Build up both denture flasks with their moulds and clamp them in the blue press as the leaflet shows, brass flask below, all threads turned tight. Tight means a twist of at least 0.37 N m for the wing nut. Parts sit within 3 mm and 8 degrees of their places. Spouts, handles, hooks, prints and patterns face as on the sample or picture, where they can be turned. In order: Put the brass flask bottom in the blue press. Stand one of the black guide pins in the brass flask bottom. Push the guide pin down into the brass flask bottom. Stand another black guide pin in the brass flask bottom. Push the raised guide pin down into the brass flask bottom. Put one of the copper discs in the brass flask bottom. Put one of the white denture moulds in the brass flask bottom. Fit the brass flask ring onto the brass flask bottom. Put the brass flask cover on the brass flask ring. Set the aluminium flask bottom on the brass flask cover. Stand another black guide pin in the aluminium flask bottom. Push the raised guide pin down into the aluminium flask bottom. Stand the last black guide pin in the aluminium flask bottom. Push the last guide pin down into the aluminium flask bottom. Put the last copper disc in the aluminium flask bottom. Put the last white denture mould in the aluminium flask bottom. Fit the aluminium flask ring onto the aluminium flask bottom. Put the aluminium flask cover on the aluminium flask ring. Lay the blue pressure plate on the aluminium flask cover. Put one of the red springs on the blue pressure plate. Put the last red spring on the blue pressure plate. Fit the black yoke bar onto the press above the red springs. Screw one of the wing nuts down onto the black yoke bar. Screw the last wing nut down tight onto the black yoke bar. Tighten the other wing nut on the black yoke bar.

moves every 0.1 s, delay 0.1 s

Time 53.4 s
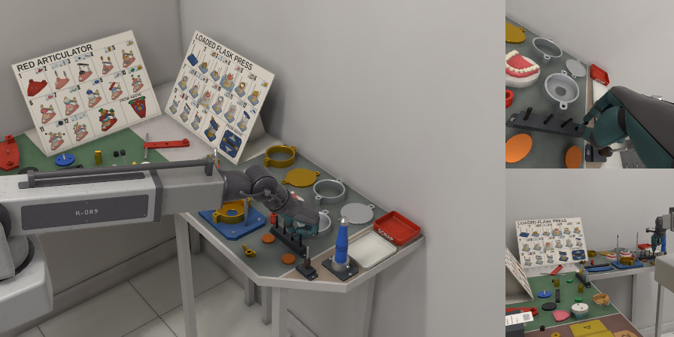C535 R527782577500600500597500525000t520538622i520557621m506537587r491532578l482533570e478729559

Rt501502500i501492498
Rt501504500i501490497
Rt501505499i500491497
Rt500508497i498490496
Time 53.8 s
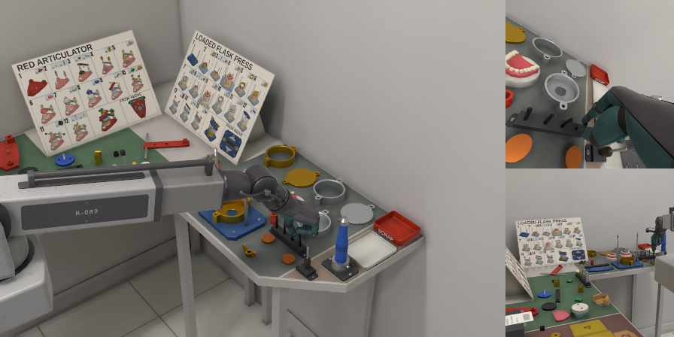C535 R527782577500600500597500525000t521537623i522553621m506537587r491532578l482533570e478729559

Rt500510496i498492497
Rt500512495i498493498
hold
hold
